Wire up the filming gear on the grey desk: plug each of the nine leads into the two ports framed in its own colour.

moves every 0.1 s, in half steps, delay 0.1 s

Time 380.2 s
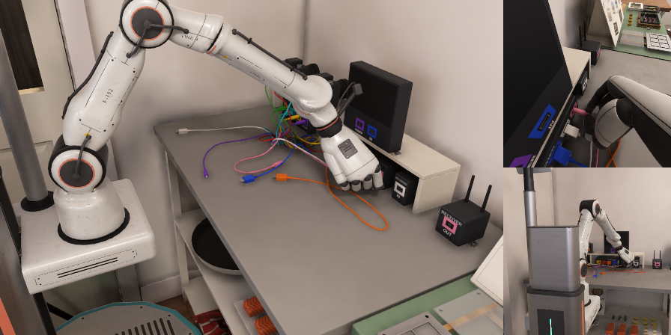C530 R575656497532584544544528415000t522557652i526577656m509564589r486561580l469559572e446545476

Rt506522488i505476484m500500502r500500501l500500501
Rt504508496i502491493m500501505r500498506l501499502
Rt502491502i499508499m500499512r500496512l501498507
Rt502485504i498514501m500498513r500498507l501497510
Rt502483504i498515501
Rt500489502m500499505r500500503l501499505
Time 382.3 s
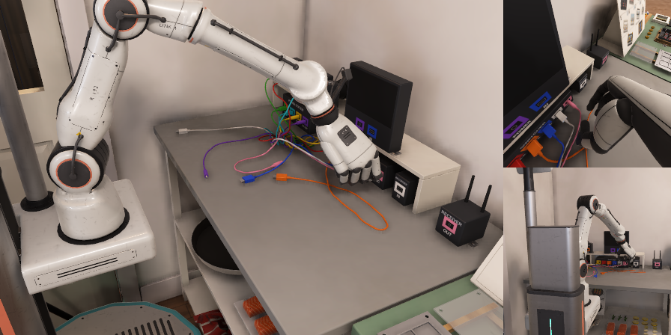C530 R564646494511587548567529432014t525542655i525592656m509562605r486557594l470555585e437539471

R481484503499448506500
R483486503500448504500
R482486505503448503500
R481488507504446502500
R481490507506448501500
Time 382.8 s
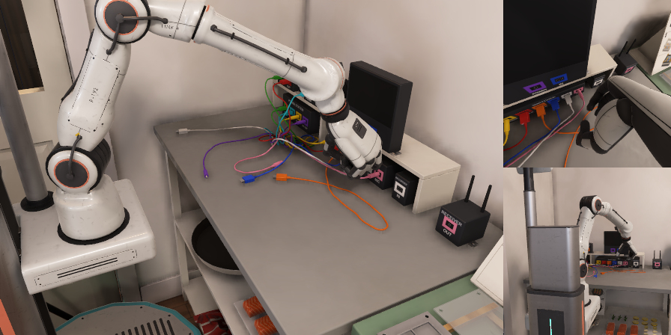C530 R558642495483588545590533470014t525542655i525592656m509562605r486557594l470555585e439540468

R481492509506448501500
R480494511507448499500
R480494511510448498500
R478496510510446498500
R478498510511450496500
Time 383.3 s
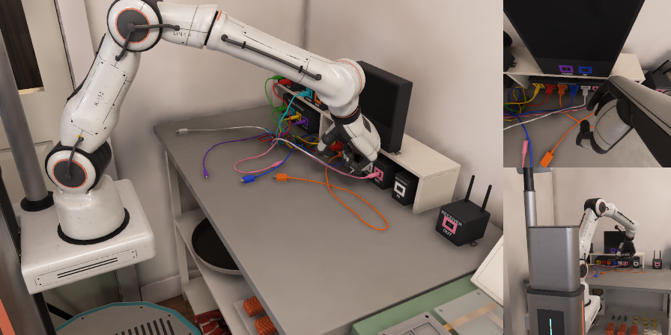C530 R552639497463586536593532518014t525542655i525592656m509562605r486557594l470555585e446544465

R476500513511450496500
R475500513512448497500
R474502514512448497500
R474504514513450495500
R471504515513450495500
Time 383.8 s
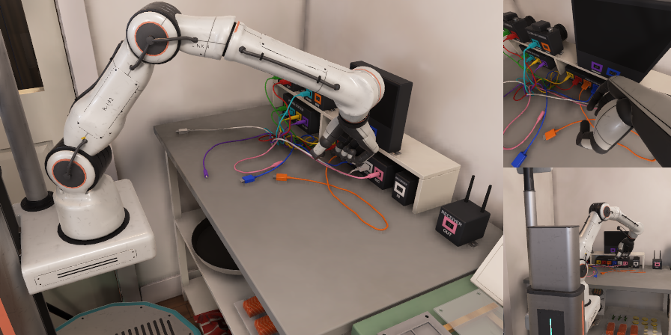C530 R546639500453585524574524563014t525542655i525592656m509562605r486557594l470555585e454550464

R471508515513450495500
R470510517512450497500
R468514516512450497500
R466520517513448495500
R464528517512450497500
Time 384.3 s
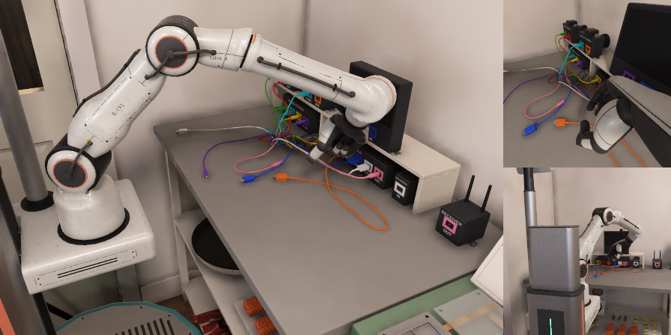C530 R538641504450586511538510592014t525542655i525592656m509562605r486557594l470555585e462556465

R463538518512452499500
R462548516509460500500
R468552512504476502500
R478544505501492503500
R487524501501498503500
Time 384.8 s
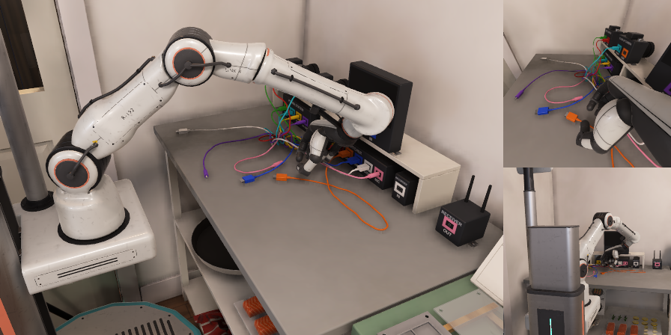C530 R529652508451587500501500600014t525542655i525592656m509562605r486557594l470555585e468563469

hold
hold
hold
R483508503500498500500
R469518506500496500500
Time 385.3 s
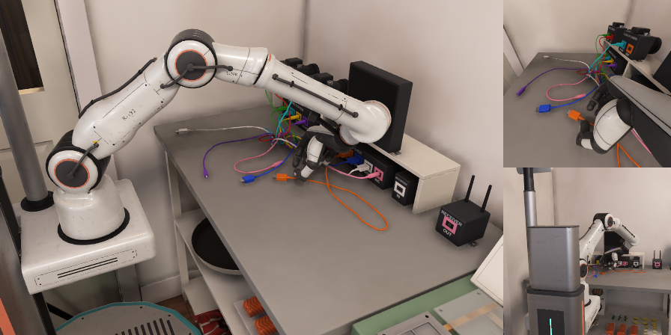C530 R528655508450586500500500600014t525542655i525592656m509562605r486557594l470555585e468563470

R466520507500496500500
R476518505
R484518502
R491516500
R496512500
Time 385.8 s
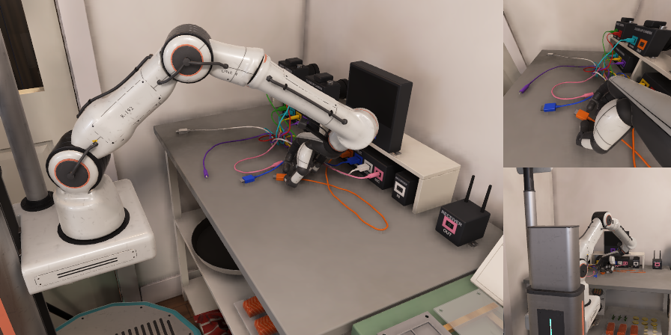C530 R521661509450586499498500600014t525542655i525592656m509562605r486557594l470555585e466561471

R498510499
hold
R498504499
Rt499500500
hold
Rt499502500i500498501
Rt499504500i500496500
hold
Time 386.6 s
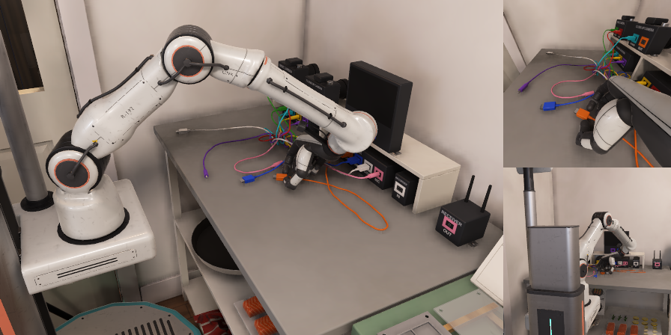C530 R521663509450586499498500600013t525542654i525591656m509562605r486557594l470555585e467562471

Rt499504500i500495500
hold
Ri501496501
Rt499498500i500500501
Rt499502499i500497499m500500498r500500499l500501498
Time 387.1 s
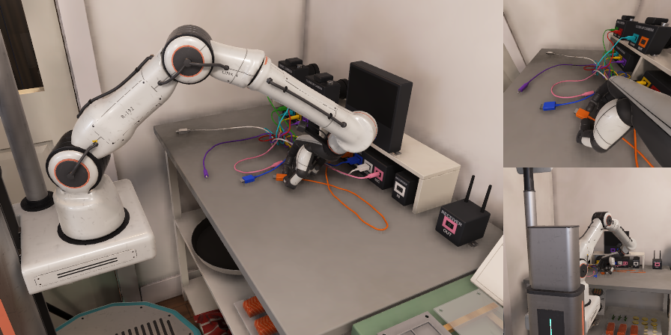C530 R521663509450586499498500600007t525545654i525586657m509562605r486557594l470555585e467562471

Rt500507497i501493496m500499495r500500496l501500496
Rt501511496i502490495
R496500498t500510496m500500495r500500496l501501496
R496494498t500511496i501490496m500500495r500500496l501501496
R498484499t500511497i501490496r500500496
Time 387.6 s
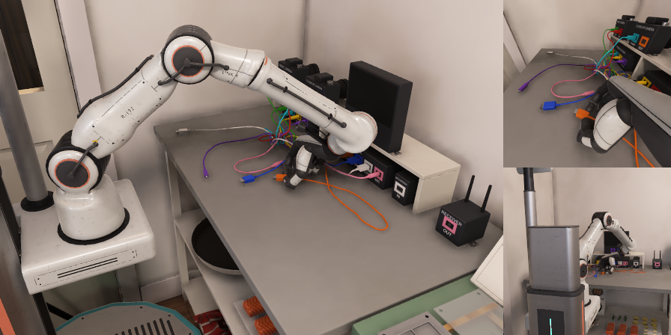C530 R521663509450586499498500600004t525547653i526584655m509561599r486557589l470556580e467562471

R498476499t501507498i501493497m500500496r500501496l500501497
R498470499t501504499i501496498m500500496r500501496l500501497
R498466499m500500496r499501496l500501497
R498464499m500500496r499501496l500501497
R498478499m500501497l500501497
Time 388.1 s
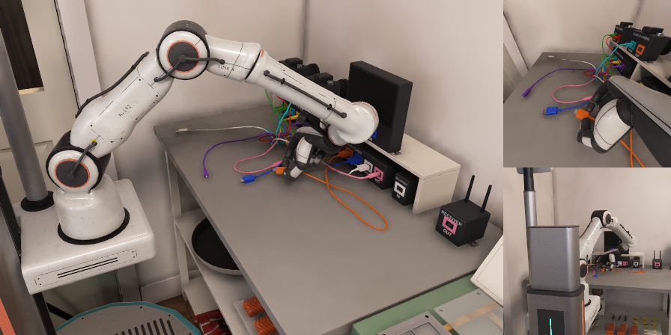C530 R521656509450587499498500600004t525547654i526585656m509561593r486558583l470558575e465559470

hold
R497498501m500502498r500502499l500501499
hold
hold
Rm500501500r499502499
R499488502496506500500t501508497i501492496m500500501r499501500
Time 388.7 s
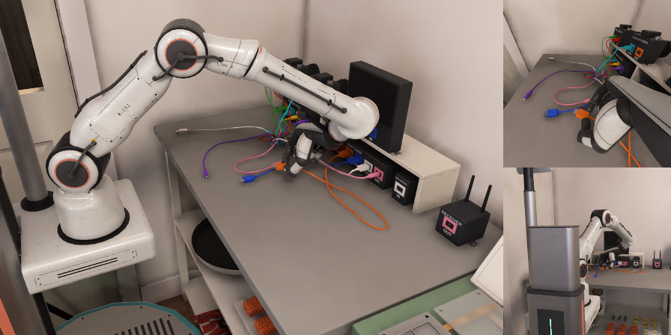C530 R521654509450586499498500600006t525547654i526585656m509563589r486560580l469559573e464558470

R499466506491520500500t502512495i502487494l501500501
R499452513486534502500t502515494i502486493l501500500
R500454515481542503500t502517492i503483491r500501499
R500460520479546502500t503521491i504481489m500501499l500500499
R499460522479548502500t503523489i504478487
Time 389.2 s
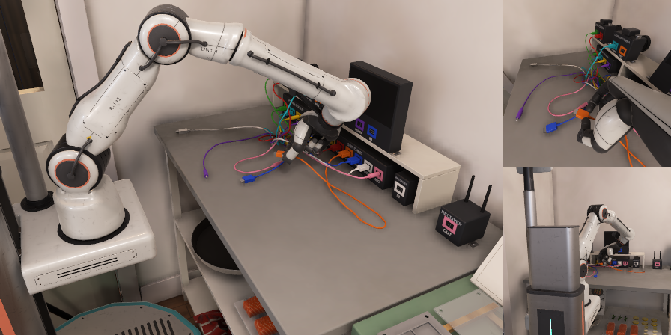C530 R521645512448585502524513596005t525547654i525584656m509563590r485561580l469559573e456551470

R500462524479550502500t503526487i505475485
R501466527480550500500t504528485i504472482
R501466527480550500500
R499466526482548501500t506529485i504471481
R500470529483548499500
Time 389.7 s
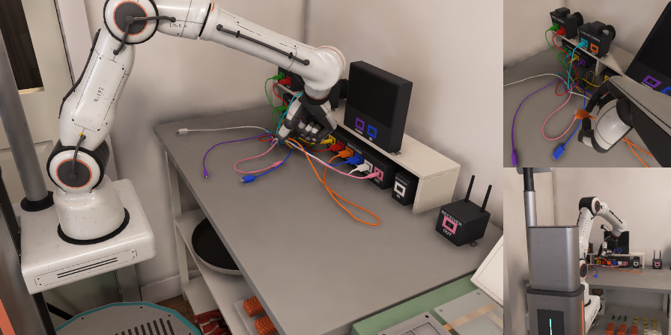C530 R522636520448585510564531571005t524548654i526584657m509564589r485561579l468559572e441542472

R499470530484550497500
R499470530485550495500
R499472530486550496500
R500474533487552494500
R501476536489552495500
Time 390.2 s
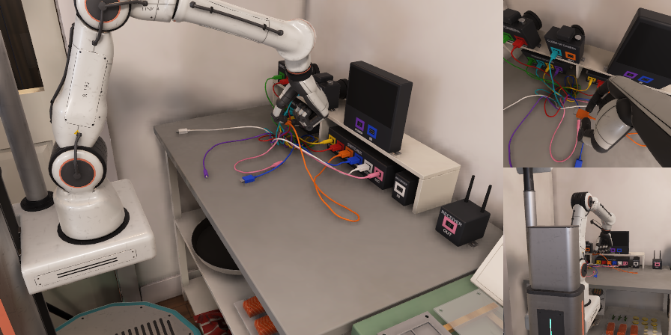C530 R523629529456588520588537529005t524548654i526584657m509564589r485561579l468559572e427536473

R501476536490550493500
R502480534491550491500
R501480536493552490500
R501482538495552491500
R502484538496552489500
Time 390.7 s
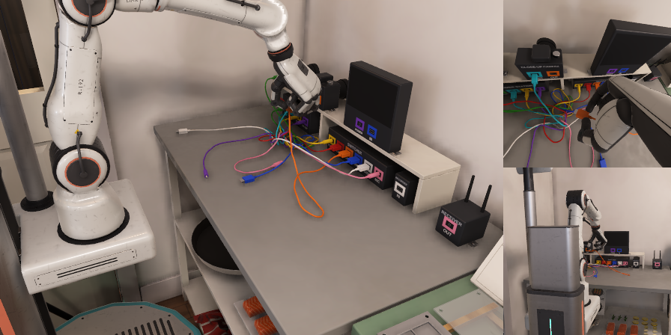C530 R525623539476592530593531481005t524548654i526584657m509564589r485561579l468559572e418534475

R504488539497552488500
R503492541498550486500
R503494541498550484500
R505496542499550482500
R508500541500550480500
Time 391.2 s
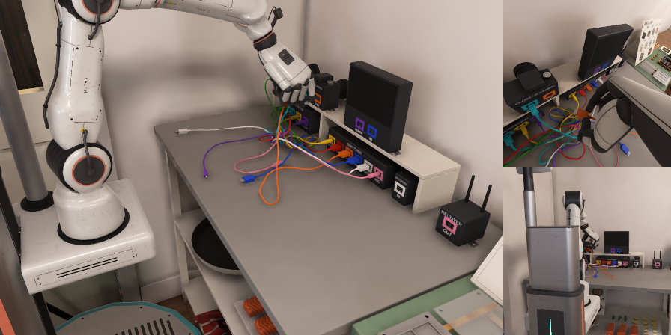C530 R528621550504594533577518438005t524548654i526584657m509564589r485561579l468559572e418534480

R510506542501548478500t506530484
R511510543504546477500
R517518541503542479500
R524526539503532484500
R526530534502520490500
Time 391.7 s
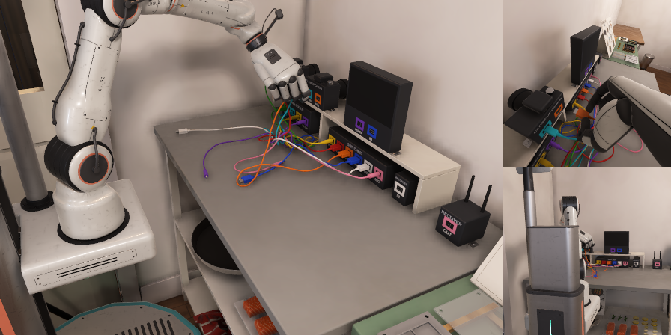C530 R534623562536590526547506412005t525548654i526584657m509564589r485561579l468559572e424540494

R524528520501510494500
R516520509
hold
Rt505527486i505473484
Rt505523488i505476486m500500499r500501499l500501499
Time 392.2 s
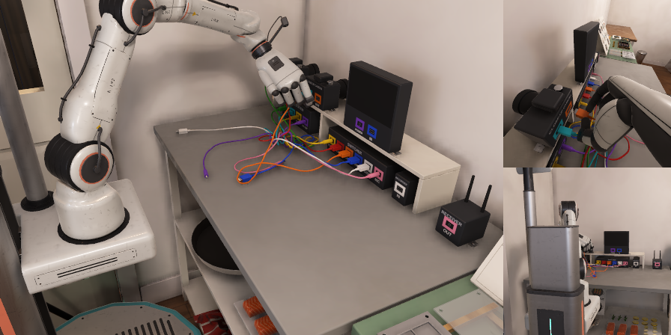C530 R538629567542588523541505409005t525548654i526584657m509564589r485561579l468559572e430545503

Rt504519491i503480489m500501497r500501497l500501498
Rt503515493i503485492
Rt503514494i503486493m500500499r500501499l501500500
R500496496t502514494m500499501r500500501
hold
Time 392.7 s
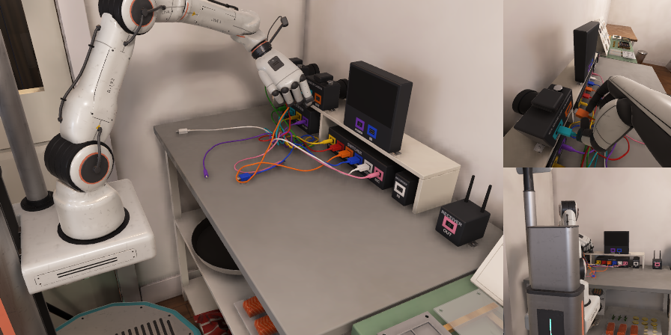C530 R538629566541588523541505409005t527547655i526584657m509565587r486562577l468560570e430545502

hold
hold
R506496501498496504500
R514494504498492505500
R516496503
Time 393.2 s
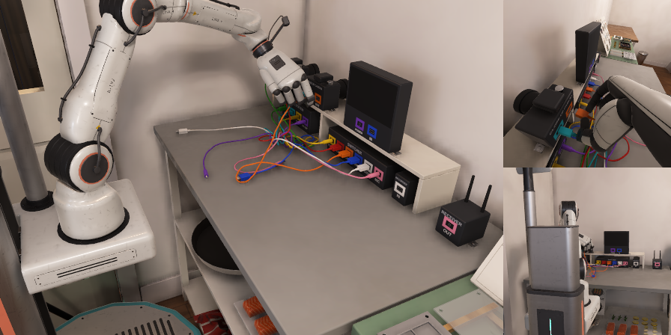C530 R539628567540589523543505410005t527548655i526584657m509564587r486562578l468560571e431545502

R510498502
R506498501
R504496500
R507498499
R507498499
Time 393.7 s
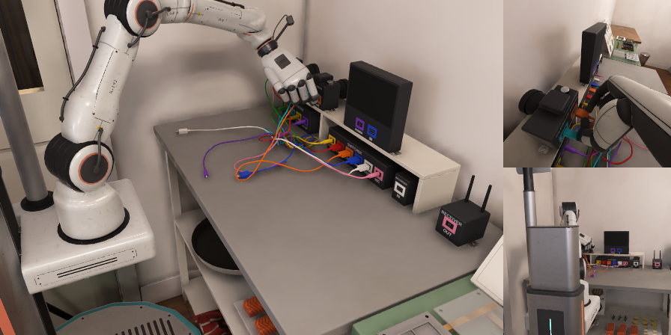C530 R542628568538589524544505410005t527548655i526584657m509564587r486562578l468560571e433547504

R505498498t502515493i502484491m500500501r500500501l501499501
Rt503518492i503481490
Rt504522490i505479488
Rt504525488i505476486m500500501
Rt505529485i506473482
R503498499t505530484i507471481
hold
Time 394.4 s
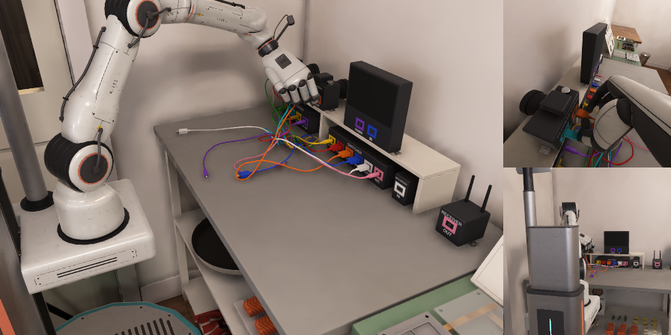C530 R542628568538589524544505410005t526548654i525584657m509564589r486562579l469559572e433547504

R504498500
R506498501
hold
hold
R508498501498498499500
R511498500496496498500
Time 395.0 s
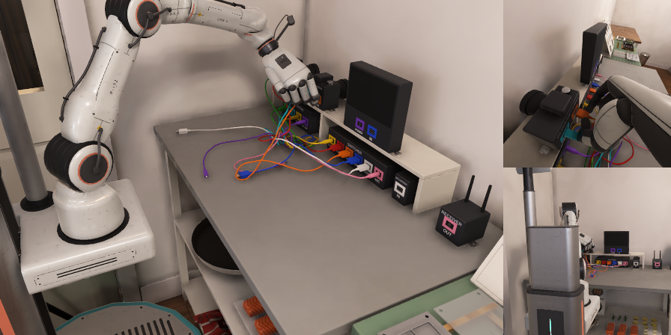C530 R543628568539589524544505410005t526548654i525584657m509564589r486562579l469559572e433547504

R513498501495494498500
R514498504495494498500
R515498505
R515498505
hold
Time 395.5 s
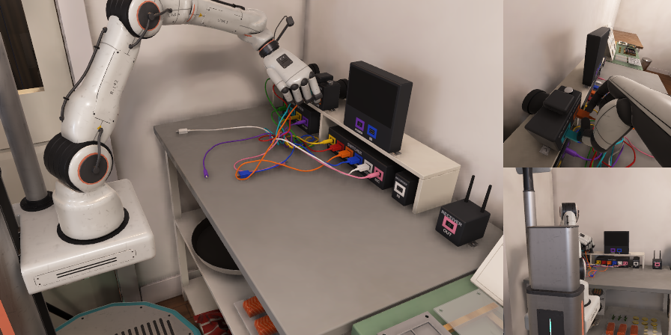C530 R544628568539589522547501412005t526548654i525584656m509564589r486562579l469559572e434548505

hold
hold
R510500502500498500500
R512498503500496500500
Rt503530483
hold
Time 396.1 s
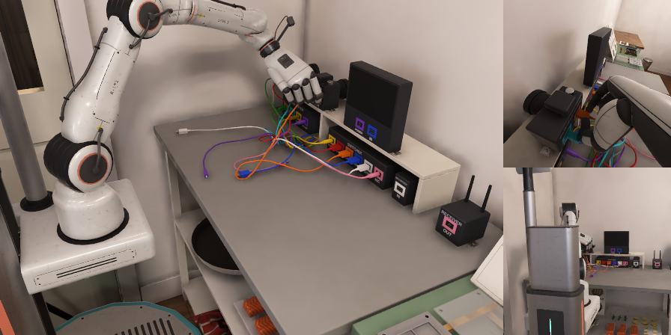C530 R545628568539589522548501412005t526548654i525584656m509564589r486562579l469559572e434548505

hold
R506498501
R503498499
R499498497
R498498495
hold
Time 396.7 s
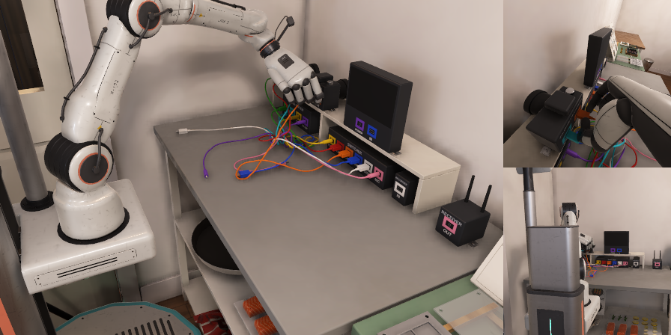C530 R545628568539589522548501412005t525548654i525584657m509564589r486562579l469559572e433547504

Rt503527486i506474484m500500499r499500499
Rt502523488i505478487l500501499
Rt501518491i504482490m500501498r499501498
Rt501513494i503487493m500500499r500501499
Rt500505498i501495498m500500501l500499500
Rt500499500i499500500r500499501l501499501
Rt500499500i499501500
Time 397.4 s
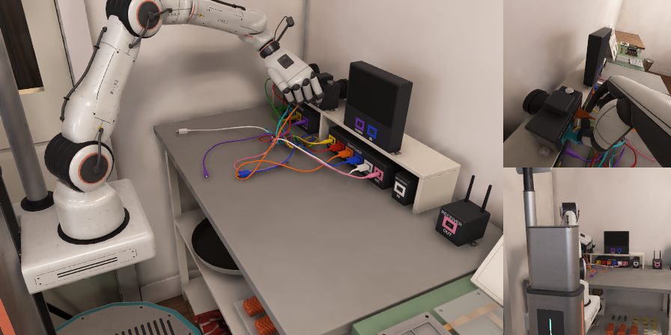C530 R544628568539589522548501413005t525547654i526584657m509565588r486562578l468560571e433547504

Rt500498500i499502500
Rt500498500i499502500
Rt500495500i499507500m500499502r500499502l501499502
Rt499495500m500499507r501496505l500499502
Rt499495500i499504500m500499508r500497508l501497507
Rm500500508r500499505l501498505
